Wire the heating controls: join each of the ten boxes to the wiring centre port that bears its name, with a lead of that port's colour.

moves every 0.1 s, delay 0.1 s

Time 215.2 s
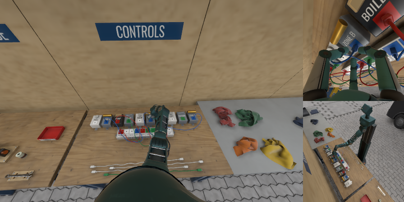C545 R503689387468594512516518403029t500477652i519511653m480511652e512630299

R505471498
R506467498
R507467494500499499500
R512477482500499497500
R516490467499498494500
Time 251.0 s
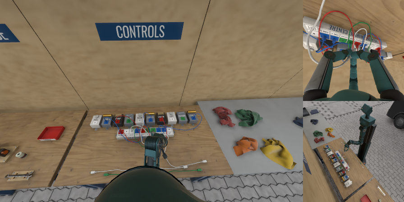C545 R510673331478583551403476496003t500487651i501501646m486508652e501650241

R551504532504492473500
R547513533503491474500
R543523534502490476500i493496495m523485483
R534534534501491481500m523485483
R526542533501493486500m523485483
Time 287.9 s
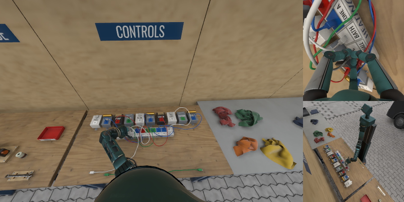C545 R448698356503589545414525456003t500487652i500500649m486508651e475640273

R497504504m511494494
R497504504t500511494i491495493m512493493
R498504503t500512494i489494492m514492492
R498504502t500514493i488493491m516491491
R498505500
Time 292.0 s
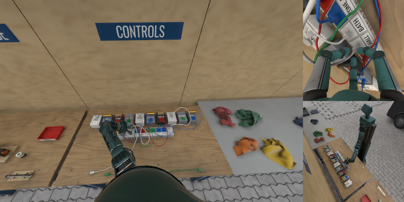C545 R447696361503594534410517459023t500480652i516509653m483510653e470634283

Rt500505500i495497500m505497500
Rt500506500i499499500m505497500
Rt500506500m505497500
Rt500501499i500500499m505497499
Rt500499499m505497499
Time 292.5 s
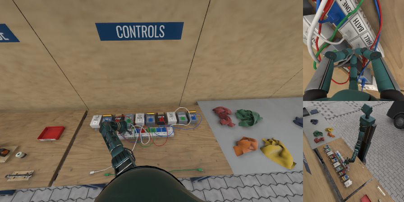C545 R447696361503594534410517459009t500488653i512507653m490506653e471634283

Rt500503499i497498499m502499499
Rt500513494i485491491m513492491
Rt500522489i475485483m523487482
Rt500522487i474485481m525485480
hold
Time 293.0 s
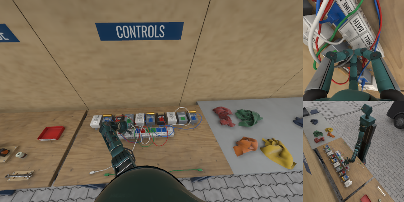C545 R447696361503594534411517459004t500490652i510506652m493504652e471634283

Rt500523485i473484479m527484477
Rt500526484i471483476m530483474
R500500500t500527482i470482474m531482472
R500500497
R500502497
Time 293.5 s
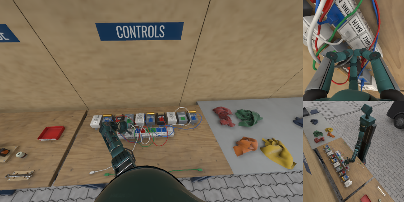C545 R447696360503594533411517459002t500490652i509505651m493504652e471634283

R500503499
R500504501
hold
hold
R500503503
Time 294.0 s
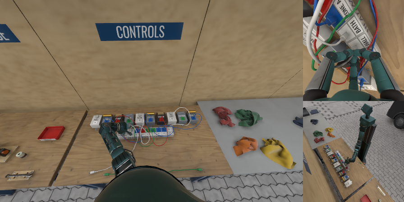C545 R447696359503594534411517459002t500490652i508505651m493504652e471635283

R500503504
R500505504
R500507503
R500509502
R500511502
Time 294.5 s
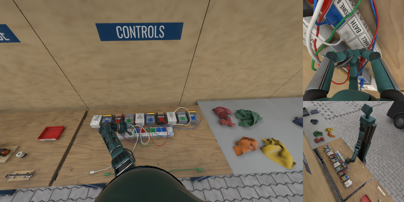C545 R446696360503594534410517459002t500490652i508505651m493504652e470634284

R501512502
R501513502
hold
hold
hold
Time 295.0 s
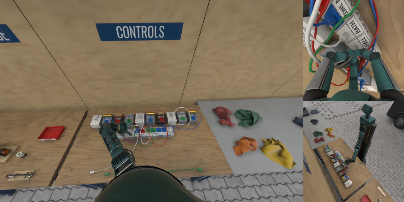C545 R446697360503594534410518459002t500490652i508505651m493504652e470634284

R500506501
R500503500t500526483i472484476m530482473
R500501500t500518488i480488484m522487481
R500500500t500502497i496498496m504498495
R500499499t500490500i509505501m490506500
R500497499t500488501i511506502m488507501
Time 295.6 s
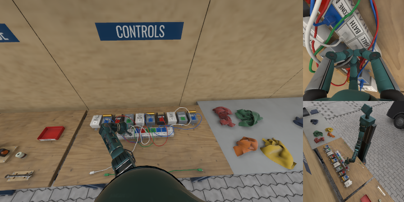C545 R447697359503594534410517459003t500489651i508505651m493504651e471635282

R500495499t500488502i512507503m487507502
R500494500t500492501i506503502m494504501
R500490499m499501500
R500484498
R500477496
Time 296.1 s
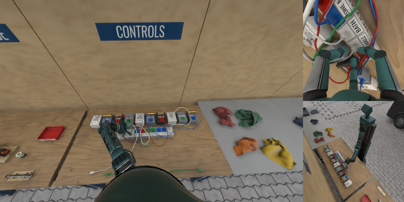C545 R447695359503594534411517459030t500476653i519511653m480511652e471635281

R500471495t500501500
R500466493
R500467493t500503500i499500500
R499478496t500503500
hold
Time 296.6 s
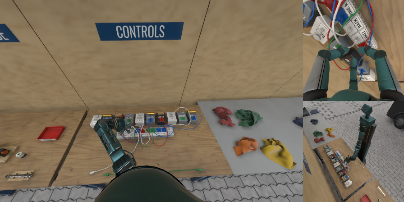C545 R447680356502594534411517459029t500476653i519511653m481511652e472637279

hold
hold
hold
hold
B501500500
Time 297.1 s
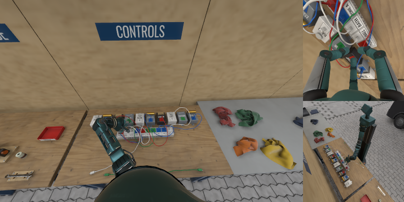C545 R446678355503594534411517459027t500479653i519511653m481511652e472637279

B510500500
B526500500
B542500500
B552500500
B554500501
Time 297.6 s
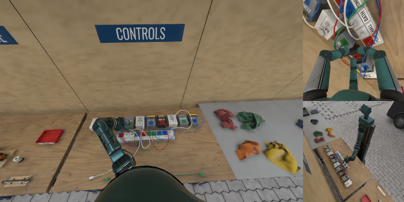C545 R446677357503594535411518459027t500479653i519511653m481511652e472637279

B548500501
B535500501
B517500500
hold
hold
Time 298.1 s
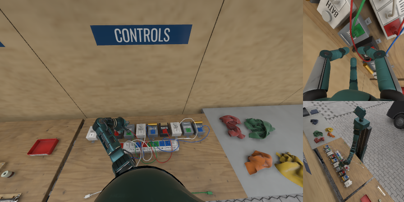C545 R447678355503594533411517459027t500479653i519511653m481511652e472636277

R501498497
hold
hold
hold
hold
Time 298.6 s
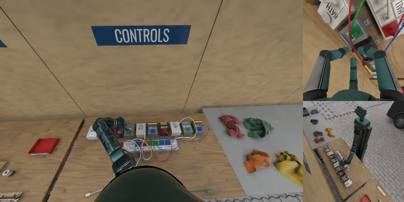C545 R447678355503594534411517459027t500479653i519511653m481511652e472637278

hold
hold
hold
R497496489500501503500
R494492476500502507500
